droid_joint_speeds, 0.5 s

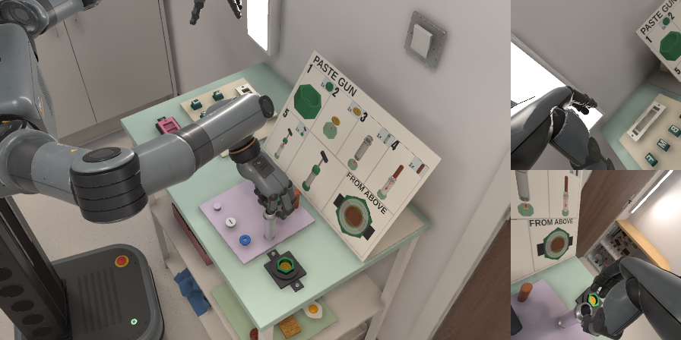R joints 110 80 -114 107 -107 80 -72, 538 -306 139, -1 -1 -100, 51 -86 1, 38, tips 17 19 123, 26 74 124, 6 74 124, -13 40 66. L joints 46 62 -21 123 57 -97 51, 571 219 268, 0 0 -100, -100 0 0, 96, tips 17 13 122, 29 -106 123, 6 -107 125, -18 -107 121. Torso joints 610. Base. Camera 287 -934 1038, 21 61 -76, 95 -32 0

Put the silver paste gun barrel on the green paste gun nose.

[-0.05, -0.03, -0.01, 0.00, -0.03, -0.04, 0.04, 0.56, 0.000, -0.005, 0.000, 0.000, 0.004, 0.000, 0.000, 0.006, 0.001, 0.000, 0.000, 0.000, 0.00, 0.00, 0.00, -0.01, 0.00, 0.00, 0.00, 0.00, 0.000, 0.000, 0.000, 0.000, 0.000, 0.000, 0.000, 0.000, 0.000, 0.000, 0.000, 0.000, 0.000, 0.000, 0.000, 0.000]
